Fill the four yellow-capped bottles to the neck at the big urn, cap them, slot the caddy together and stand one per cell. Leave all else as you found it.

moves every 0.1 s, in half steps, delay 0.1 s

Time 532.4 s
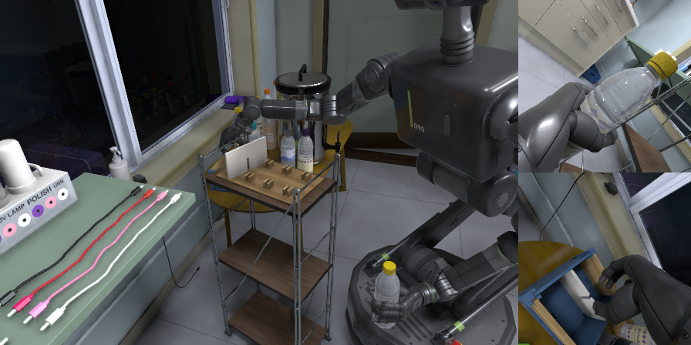C530 R467667585507597523400508499032t515524624i524571625m505570624r490541566l478539559e565622573 L570708430405501532532503595027t516479624i524425628m504449615r488449617l472409608e664648424

R496424463498458496500t500499500
R498426462496458497500
R498424462496458497500
R498426462496458497500
R498422462498458496500
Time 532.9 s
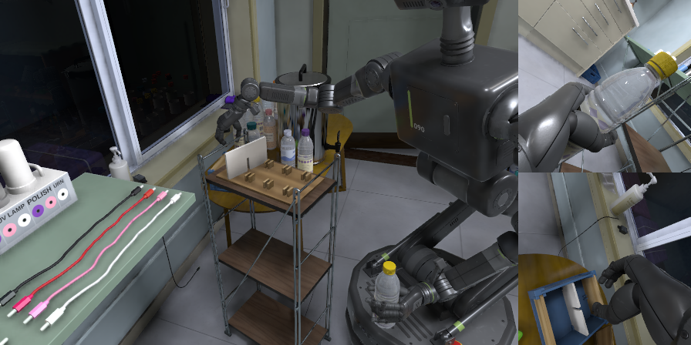C530 R466649576501597523407510464033t515523624i523571625m506571625r490541566l478539559e563613578 L570708430405501532532503595027t516479624i524425628m504449615r488449617l472409608e663648424

R504424460498458496500
R506422456498458496500
R510426454498460496500
R510428451498460496500
R511434449498460496500
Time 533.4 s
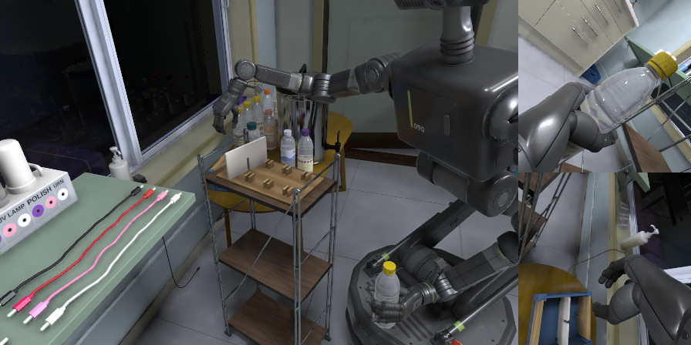C530 R466631566496598522426511434033t515523624i523571625m506571625r490541566l478539559e557604581 L570708430405501532532503595027t516479624i524425628m504449615r488449617l472409608e664648424

R509440445497458495500
R508444443497458495500
R508448443497460495500
R508448443497460495500
R508448443497458495500
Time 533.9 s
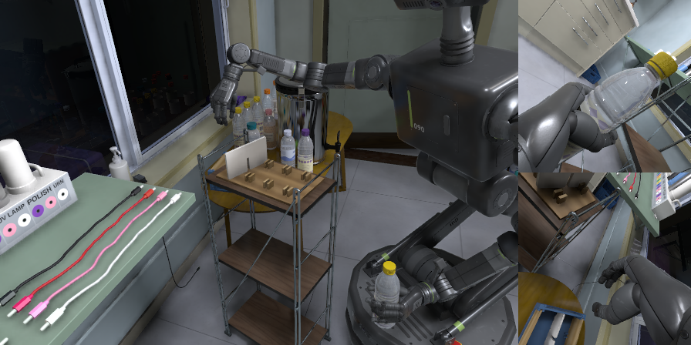C530 R468617553492598518453513412033t515523624i523571625m506571625r490541566l478539559e550593581 L570708430405501532532503595027t516479624i524425628m504449615r488449617l472409608e664648424

R507448444497458495500
R506448443496458493500
R506448443497458495500
R506446443497458495500e444488455
R508446442497458495500e452474460
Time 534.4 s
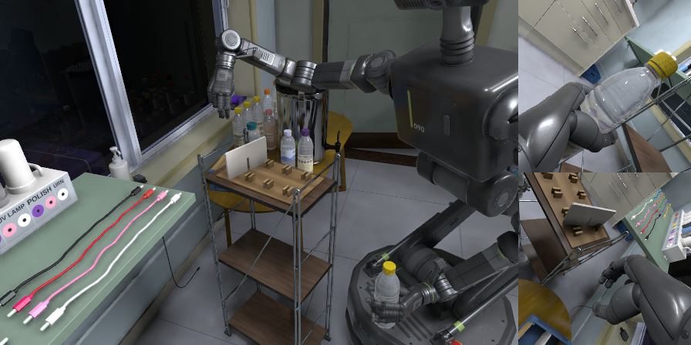C530 R469607541492599514484512402033t515523624i523571625m506571625r490541566l478539559e538591573 L570708430405501532532503595027t516479624i524425628m504449615r488449617l472409608e664648424

R508446443497458495500e454464461
R508446443497458495500e456462460
R508448443497460495500e457462457
R509456441497460495500e464460462
R514464436497462495500e472456469
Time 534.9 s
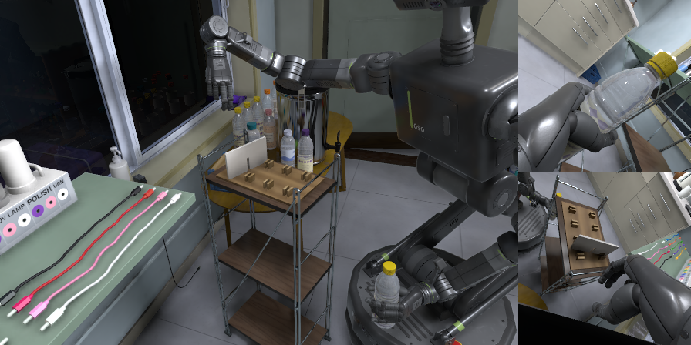C530 R471593526493599508523510403033t515523624i523571625m506571625r490541566l478539559e526583563 L570708430405501532532503595027t516479624i524425628m504449615r488449617l472409608e664648424

R521484432497464495500e481464476
R526502425496466493500e487478480
R534526419494470494500e491490487
R540544413496472493500e490508485
R543550414494476494500e489518483
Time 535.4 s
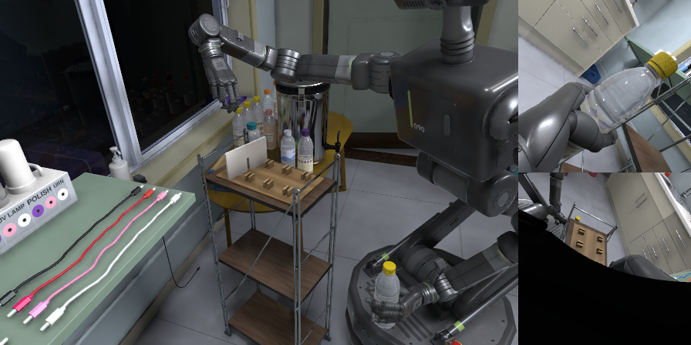C530 R475591509496600504551505414033t515523624i523571625m506571625r490541566l478539559e521576557 L570708430405501532532503595027t516479624i524425628m504449615r488449617l472409608e663648424

R540552418494478494500
R533544430494482494500
R527536445497486495500
R519520467498492496500
R510506485
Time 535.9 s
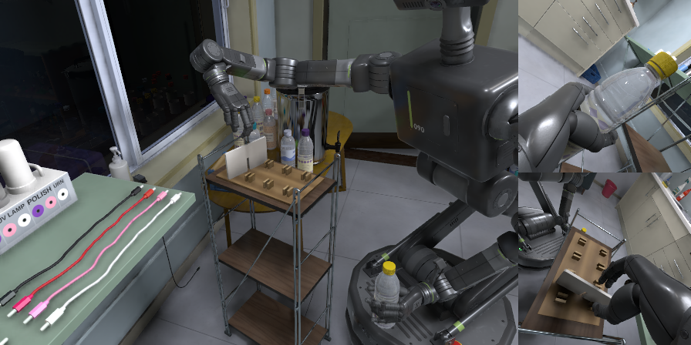C530 R483602492500600500564500423033t515523624i523571625m506571625r490541566l478539559e519581552 L570708430405501532532503595027t516479624i524425628m504449615r488449617l472409608e664648424

hold
hold
hold
R506508499498500501500
R511520499
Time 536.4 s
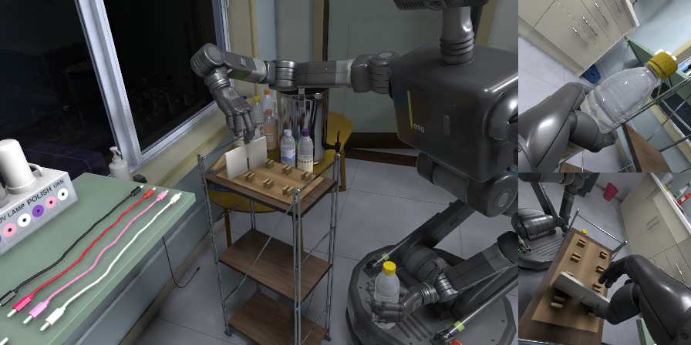C530 R484604489501600500566499425033t515523624i523571625m506571625r490541566l478539559e518582552 L570708430405501532532503595027t516479624i524425628m504449615r488449617l472409608e664648424

R512530501498500501500
R509530500
R506530499
R504528498
R503524501
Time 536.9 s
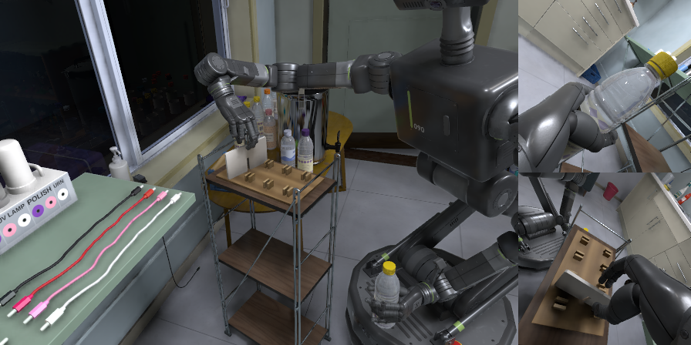C530 R486611488501600498566498425033t515523624i523571625m506571625r490541566l478539559e520585554 L570708430405501532532503595027t516479624i524425628m504449615r488449617l472409608e664648424

R503520501
R502512499
hold
hold
hold
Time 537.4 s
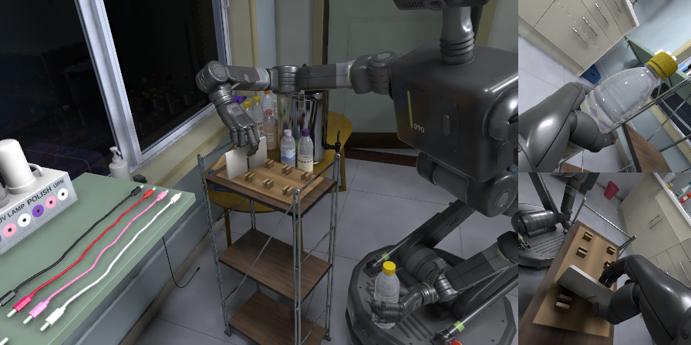C530 R486616489501600498566498425033t515523624i523571625m506571625r490541566l478539559e521587555 L570708430405501532532503595027t516479624i524425628m504449615r488449617l472409608e664648424

hold
hold
R504496500
hold
hold
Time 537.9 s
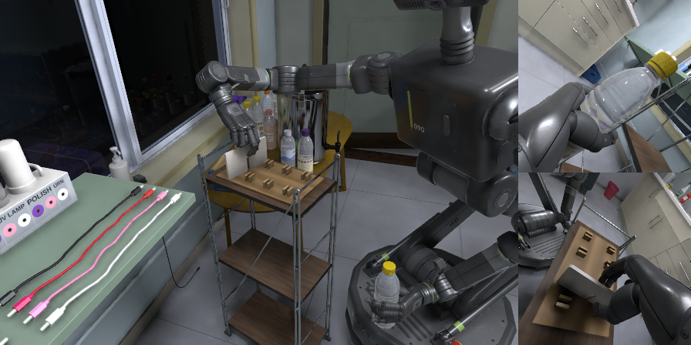C530 R486616488501600498566498425033t515523624i523571625m506571625r490541566l478539559e521587555 L570708430405501532532503595027t516479624i524425628m504449615r488449617l472409608e664648424

R502496499
hold
hold
Rt500508501i499496501m498496501
Rt502516497i499492498m498492497
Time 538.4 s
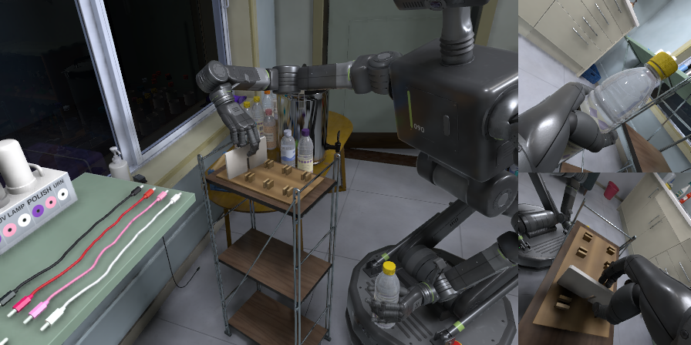C530 R486616489501600498566498425033t515523624i523571625m506571625r490541566l478539559e521587555 L570708430405501532532503595027t516479624i524425628m504449615r488449617l472409608e664648424

Rt502517497i499492498m498492497
Rt503517496i499492498m499492497
Rt502513496i499492497m500492496
Rt502513496i499492497m500492496
Rt502514494i499492497m501492496
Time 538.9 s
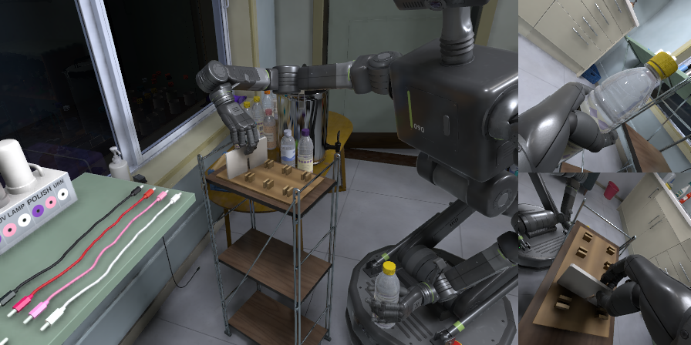C530 R486616488501600498566498425003t518543622i522560623m504560622r490541566l478539559e521587555 L570708430405501532532503595027t516479624i524425628m504449615r488449617l472409608e664648424

Rt501516493i500492497m501493496
Rt501518491m501493496
Rt500518491
hold
hold
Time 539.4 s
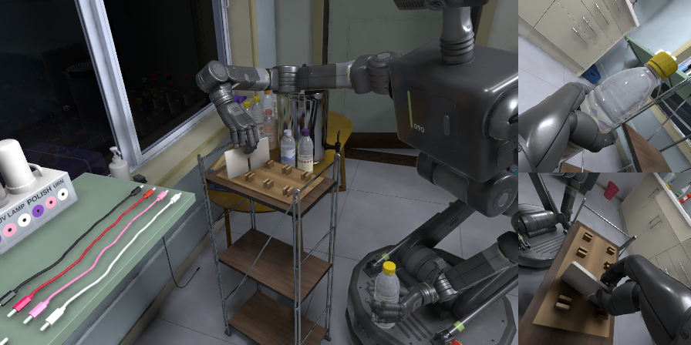C530 R486616488501600498566498425000t518544621i523560623m505559621r490541566l478539559e521587555 L570708430405501532532503595027t516479624i524425628m504449615r488449617l472409608e664648424

R502484499
R502470499
R504456498
R504454498
R503456501501500502500e495478498
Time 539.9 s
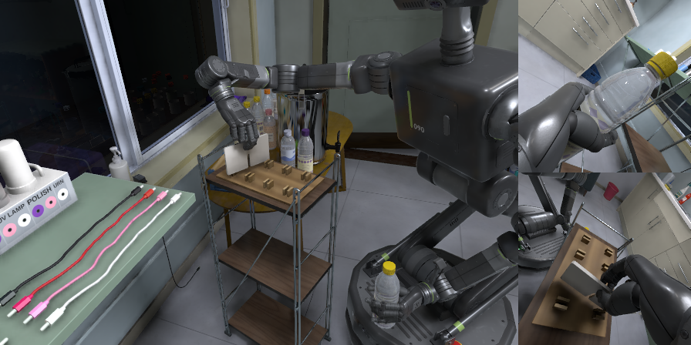C530 R486612488501600498566498425000t518544621i523561623m505559621r490541566l478539559e520586554 L570708430405501532532503595027t516479624i524425628m504449615r488449617l472409608e664648424

R502462499
R502474499
hold
hold
hold
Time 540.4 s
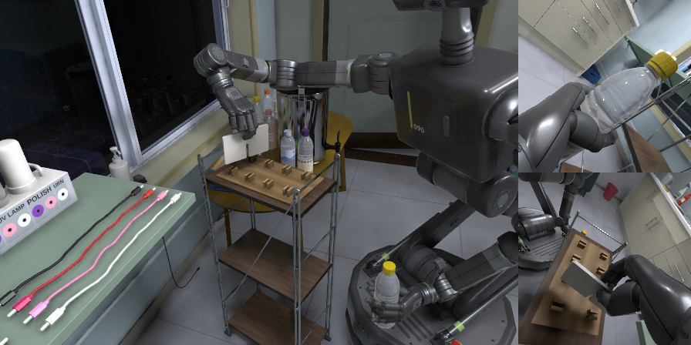C530 R486604488500600499566499425000t518545621i523561623m505559621r490541566l478539559e519582553 L570708430405501532532503595027t516479624i524425628m504449615r488449617l472409608e664648424

R497480506500508500500
R489460513500518500500
R481442519498526501500
R479436520500532500500
R477436521500536500500
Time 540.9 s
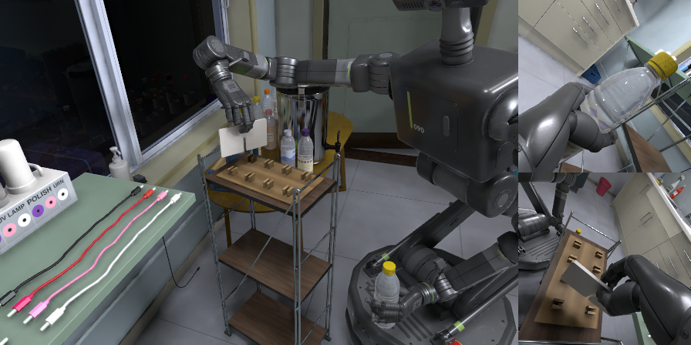C530 R484599491500600498559499419000t518545621i523561623m505559621r490541566l478539559e520580554 L570708430405501532532503595027t516479624i524425628m504449615r488449617l472409608e664648424

R481444519500540500500
R486458516498542501500
R493470513498542501500
R496484509500542500500
R497492506500542500500e525492534
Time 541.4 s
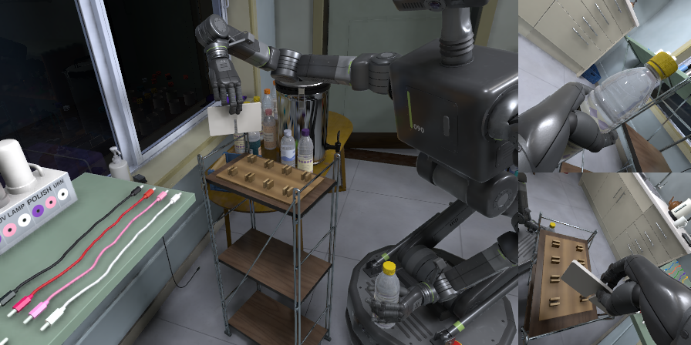C530 R480588495500600498533498405000t518545621i523561623m505559621r490541566l478539559e522576559 L570708430405501532532503595027t516479624i524425628m504449615r488449617l472409608e664648424

R498494505498542501500
R501494506498540501500
R501494506498540501500
R500496504500542500500
R500494504500542500500
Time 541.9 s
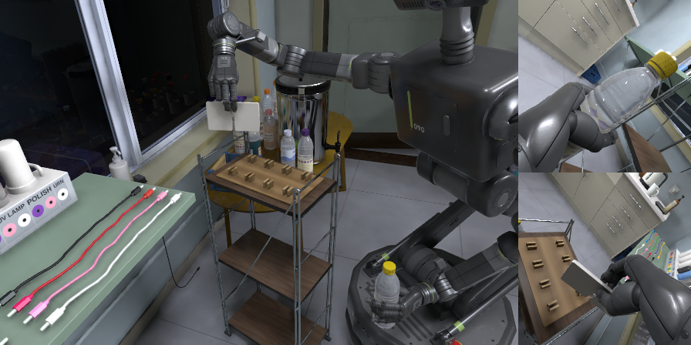C530 R479586497499600497495497400000t518545621i523561623m505559621r490541566l478539559e528575566 L570708430405501532532503595027t516479624i524425628m504449615r488449617l472409608e664648424

R500494504498542501500
R499494507498542501500
R498494505498540501500
R498494505500540500500
R498494505500540500500
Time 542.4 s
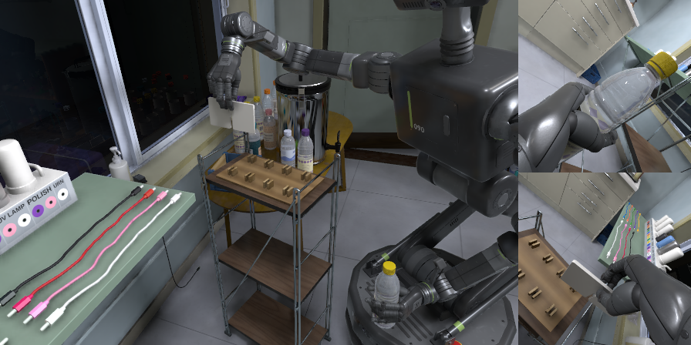C530 R478586498498600497463496407000t518545621i523561623m505559621r490541566l478539559e533574572 L570708430405501532532503595027t516479624i524425628m504449615r488449617l472409608e664648424

R498494505500542500500
R500494504498542501500
R500496504498542501500
R500496504500542500500
R498494505500542500500
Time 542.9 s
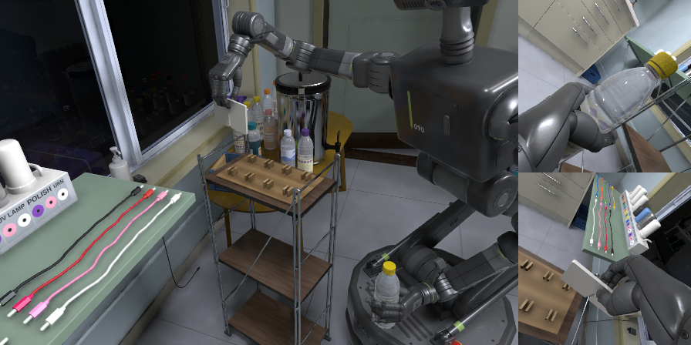C530 R477585500497600497432496427000t518545621i523561623m505559621r490541566l478539559e536573574 L570708430405501532532503595027t516479624i524425628m504449615r488449617l472409608e664648424

R498494505500542500500
R500494504500542500500
R500494504500542500500
R500494504498540501500e494492494
R498496505498540501500
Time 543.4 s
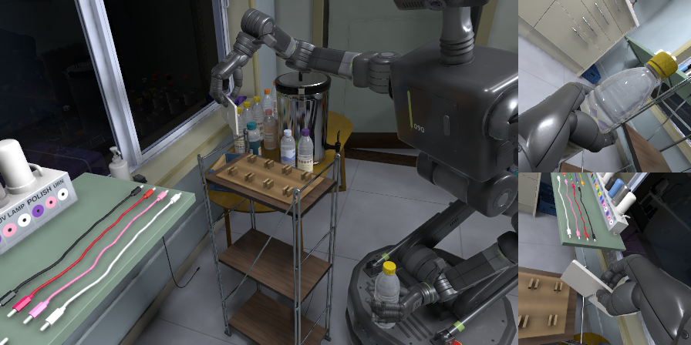C530 R477584502496600498411496456000t518545621i523561623m505559621r490541566l478539559e535573574 L570708430405501532532503595027t516479624i524425628m504449615r488449617l472409608e664648424

R498494505500542500500
R498496505500542500500
R498496505500542500500
R497498511500542500500
R494504519500542500500
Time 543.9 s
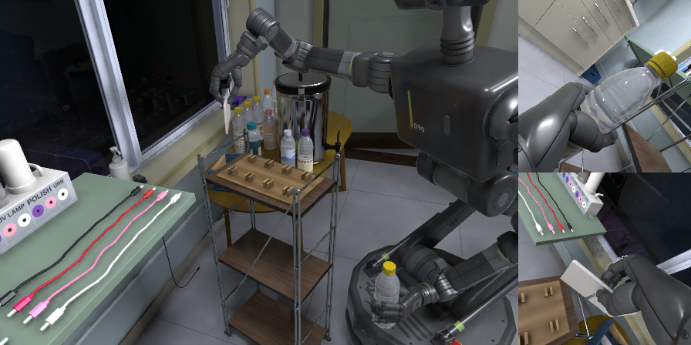C530 R476584503495600498401495489000t518545621i523561623m505559621r490541566l478539559e532572571 L570708430405501532532503595027t516479624i524425628m504449615r488449617l472409608e663648424

R491512530500540500500
R487522543499540498500
R483530557499542498500
R479538568500542500500
R478542573500542500500
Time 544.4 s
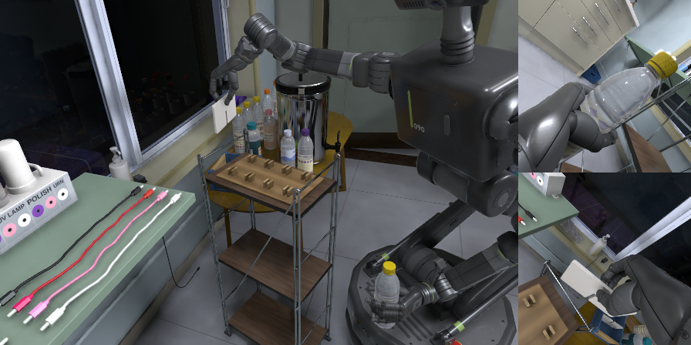C530 R473588512496600499403496524000t518545621i523561623m505559621r490541566l478539559e532573571 L570708430405501532532503595027t516479624i524425628m504449615r488449617l472409608e663648424

R479546577500542500500e527502526
R481550576498542501500
R485554574499542503500
R489560574500540500500
R494566574500540500500
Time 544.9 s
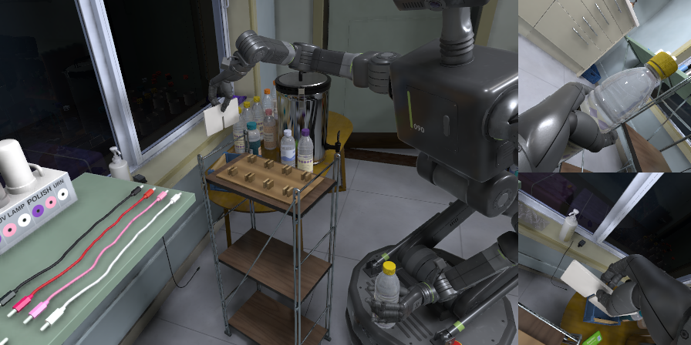C530 R468599528496600499415497553000t518545621i523561623m505559621r490541566l478539559e538574576 L570708430405501532532503595027t516479624i524425628m504449615r488449617l472409608e664648424

R498570573500542500500
R499572571500542500500
R500572572500542500500
R499572571500540500500
R500574572500542500500
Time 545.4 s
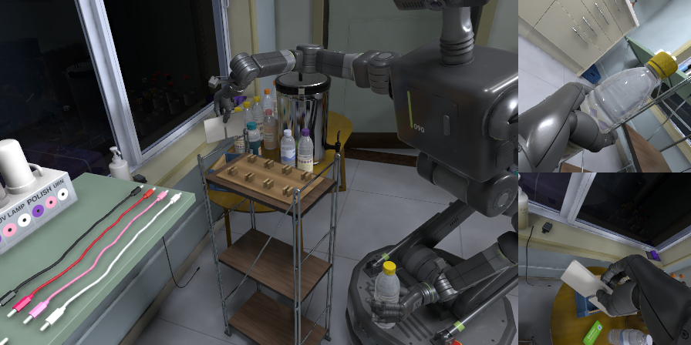C530 R467618548496600500441497581000t518545621i523561623m505559621r490541566l478539559e543576580 L570708430405501532532503595027t516479624i524425628m504449615r488449617l472409608e664648424

R500574572500542500500
R502574572500542500500
R502574572500542500500
R499572571500542500500
R500572572500540500500
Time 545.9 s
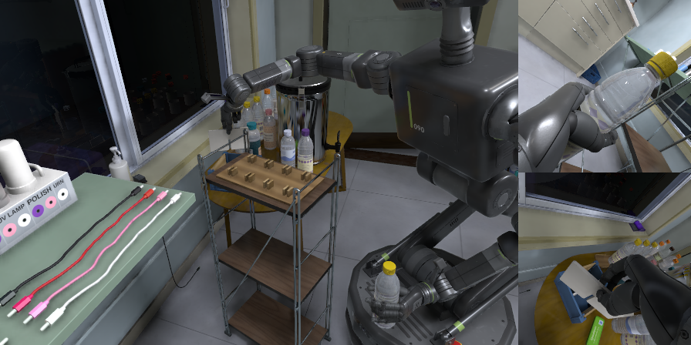C530 R467635564497600501470498595000t518545621i523561623m505559620r490541566l478539559e544579580 L570708430405501532532503595027t516479624i524425628m504449615r488449617l472409608e664648424

R499572571500540500500
R500568568501538502500
R500562559501536502500e478518480
R500552552500530500500
R499540541500524500500
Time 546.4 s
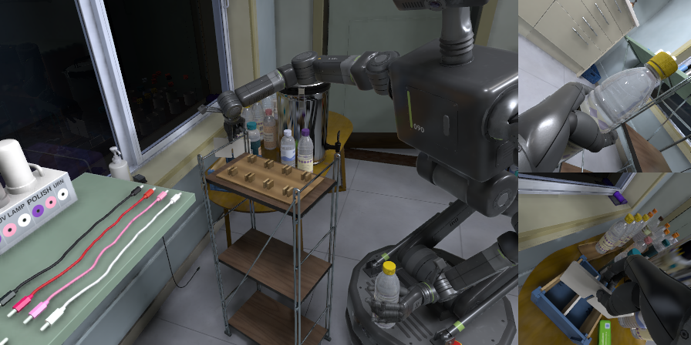C530 R467655583497600502506498600000t518545621i523561623m505559620r490541566l478539559e540584577 L570708430405501532532503595027t516479624i524425628m504449615r488449617l472409608e664648424

R502522526500514500500
hold
R502496499501502502500
hold
hold
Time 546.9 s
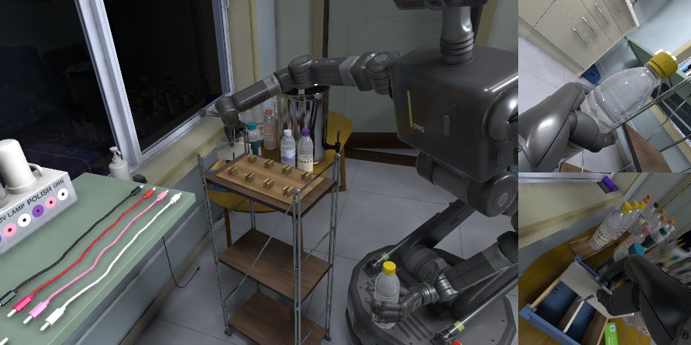C530 R467661589497600502517499598000t518545621i523561623m505559620r490541566l478539559e538586574 L570708430405501532532503595027t516479624i524425628m504449615r488449617l472409608e664648424

hold
hold
R503502501501498497500
R503508501503496496500
R503512501503496496500
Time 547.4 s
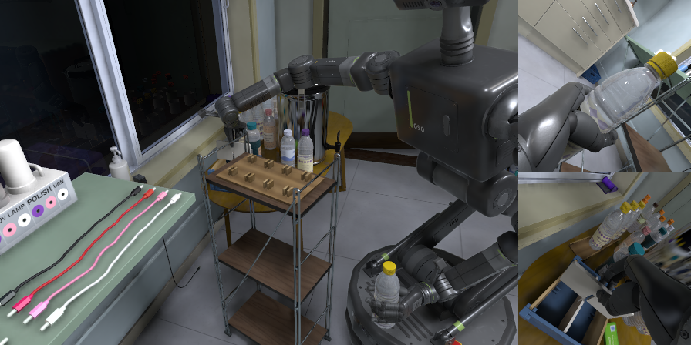C530 R467661589497600502517498598000t518545621i523561623m505559620r490541566l478539559e538586574 L570708430405501532532503595027t516479624i524425628m504449615r488449617l472409608e664648424

R500510500504496498500
hold
hold
hold
hold
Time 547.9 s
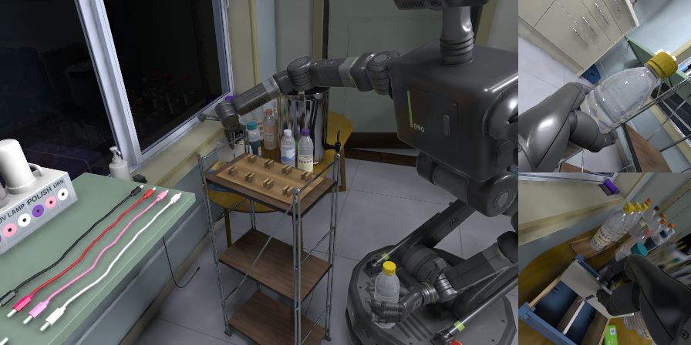C530 R467663589499600504514496599000t518545621i523561623m505559620r490541566l478539559e537588573 L570708430405501532532503595027t516479624i524425628m504449615r488449617l472409608e664648424

R504498498
R504500498
R502502499
R502504499
R502506499
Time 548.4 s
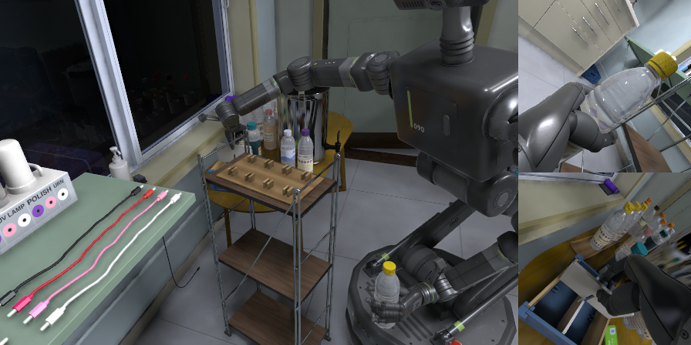C530 R467664589499600504514496599000t518545621i523561623m505559620r490541566l478539559e537588573 L570708430405501532532503595027t516479624i524425628m504449615r488449617l472409608e664648424

R502508499
R502506499
hold
hold
hold
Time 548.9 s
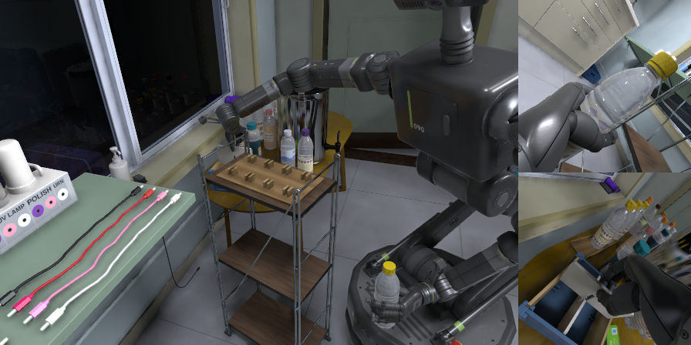C530 R467666589499600504514496599000t518545621i523561623m505559620r490541566l478539559e536589573 L570708430405501532532503595027t516479624i524425628m504449615r488449617l472409608e664648424

R500502500
R502506499
R502512499
R502518499
R501522497
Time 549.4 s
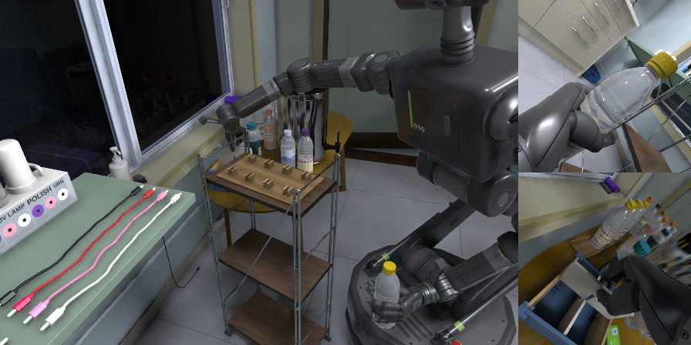C530 R467666589499600504515496599000t518545621i523561623m505558620r490541566l478539559e536589573 L570708430405501532532503595027t516479624i524425628m504449615r488449617l472409608e664648424

R501522497
R502520499
R502516499
R503512496
hold
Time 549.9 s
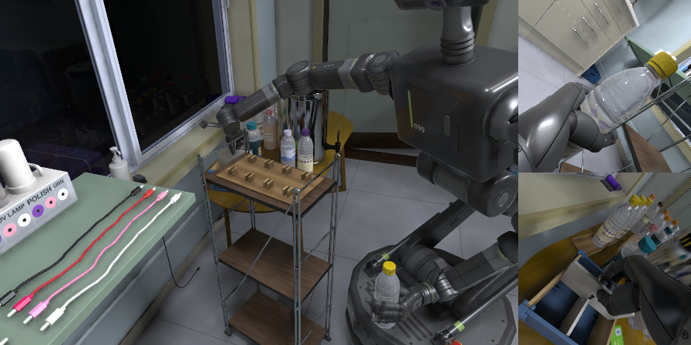C530 R467670590499600504515496599000t518545621i523561623m505558620r490541566l478539559e536591571 L570708430405501532532503595027t516479624i524425628m504449615r488449617l472409608e664648424

hold
hold
Rt500509496i500495498m500496498
Rt499500500i500499500m500499500
Rt500499500i500501500m500501500
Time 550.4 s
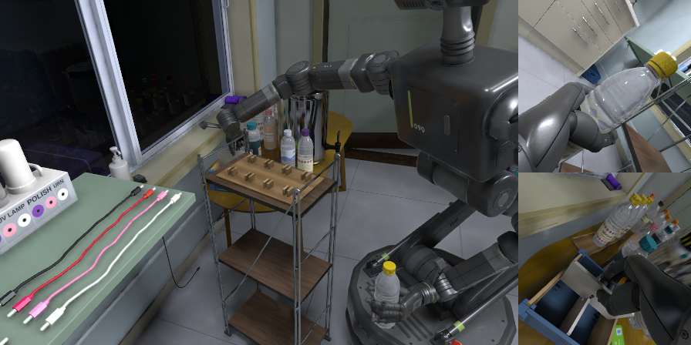C530 R467671589499600504515496599000t518545621i523561623m505558620r490541566l478539559e535591571 L570708430405501532532503595027t516479624i524425628m504449615r488449617l472409608e664648424

Rt500499500i500502500m500502500
R502500499t500499500i500502500m500502500
Rt500498500i500502500m500503500
Rt499482502i500510502m500511503
Rt498476503i500517502m501518504
